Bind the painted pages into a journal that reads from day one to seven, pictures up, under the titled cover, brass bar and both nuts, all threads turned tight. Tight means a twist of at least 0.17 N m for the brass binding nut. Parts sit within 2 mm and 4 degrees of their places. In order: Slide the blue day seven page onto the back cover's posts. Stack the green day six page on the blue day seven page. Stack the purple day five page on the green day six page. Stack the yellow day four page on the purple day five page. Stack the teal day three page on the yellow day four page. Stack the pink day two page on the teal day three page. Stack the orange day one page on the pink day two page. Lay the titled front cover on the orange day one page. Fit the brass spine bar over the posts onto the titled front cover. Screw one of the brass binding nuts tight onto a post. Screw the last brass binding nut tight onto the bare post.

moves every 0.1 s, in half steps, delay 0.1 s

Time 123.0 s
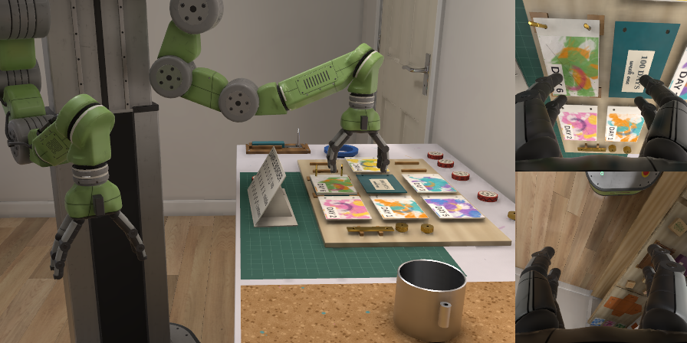C519 R431621476500600500588500548126t518426647i518574647m482574647r482426647e385580533 L566609580499600500600501505108t518562647i518438647m482438647r482562646e493568585

L588498446499502497500
L588498446
L588498446
L590500446499500496500
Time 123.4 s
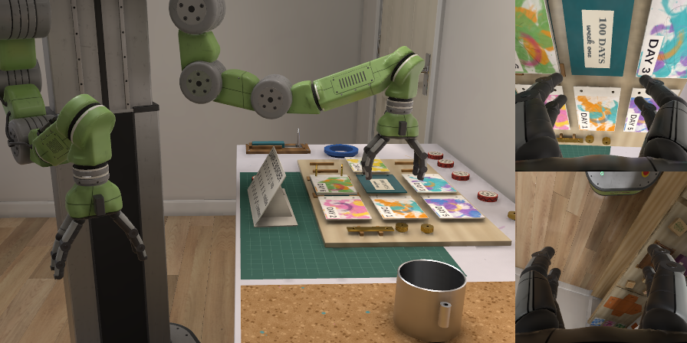C519 R431621476500600500588500548126t518426647i518574647m482574647r482426647e385580533 L586609568498600500600502504108t518562647i518438647m482438647r482562646e513564580

L590500446
L581506448
L571510455
L549520469
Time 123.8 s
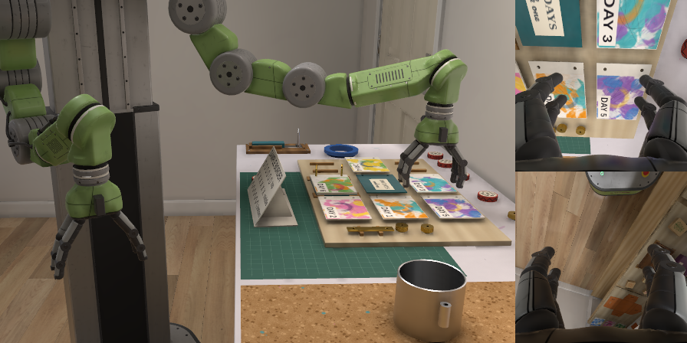C519 R431621476500600500588500548126t518426647i518574647m482574647r482426647e385580534 L604610556498600501600502504108t518562647i518438646m482438647r482562646e531555573

L531524482
L513518493
L503504499
hold
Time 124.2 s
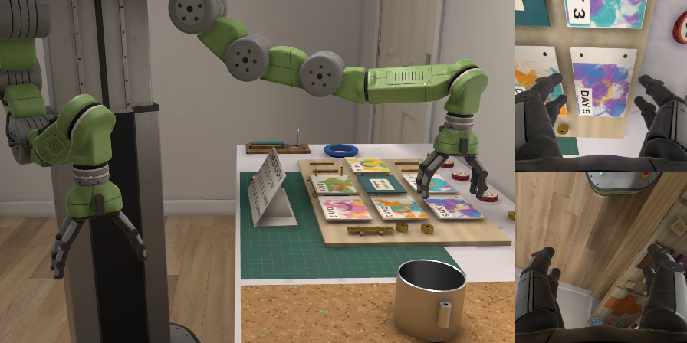C519 R431621476500600500588500548126t518426647i518574647m482574647r482426647e385580534 L612615551499600500600501504108t518562647i518438647m482438647r482562646e538550570

hold
L497516503
L498530506
L499532504
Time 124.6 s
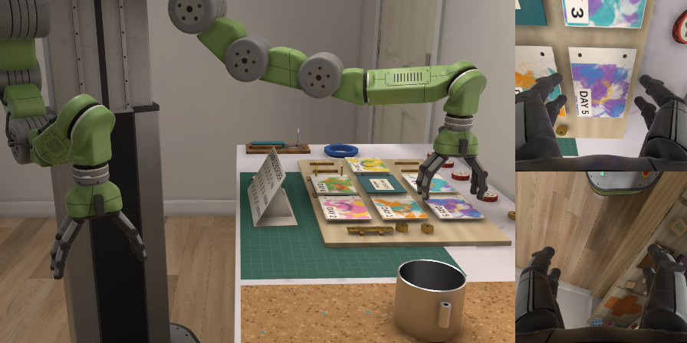C519 R431621476500600500588500548126t518426647i518574647m482574647r482426647e385580534 L612617552500600500600500504108t518562647i518438647m482438647r482562646e538551570

L499524502
L497512501
hold
hold
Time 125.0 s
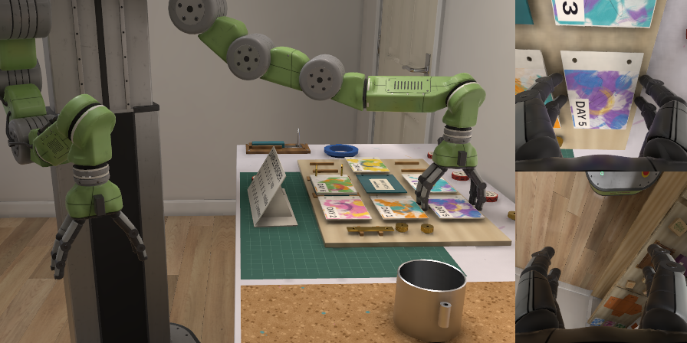C519 R431621476500600500588500548126t518426647i518574647m482574647r482426647e385580534 L613622552500600500600500504108t518562647i518438647m482438647r482562646e538552570

Lt500498500i500503500m500503500r500496500
Lt500495500i500505500m500505500r500494500
Li500505500m500505500r500494500
Li500505500m500505500r500494500
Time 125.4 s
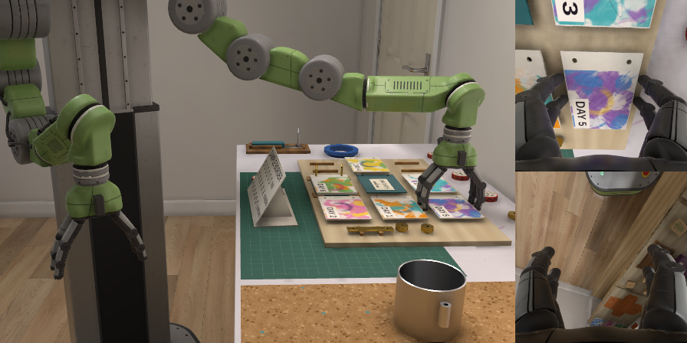C519 R431621476500600500588500548126t518426647i518574647m482574647r482426647e385580534 L613622552500600500600500504100t518558647i518442646m482442646r482557646e538552570

Li500505500m500505500
Lt500498499i500501500m500501500r500499500
Lt500499500
Lt500498500i500507501m500507501r500492501
Lt500494501i500513501m500513501r500486501
Lt500492501i500516501m500516501r500484501
L497496501i500514501m500514501r500484501
L497480501
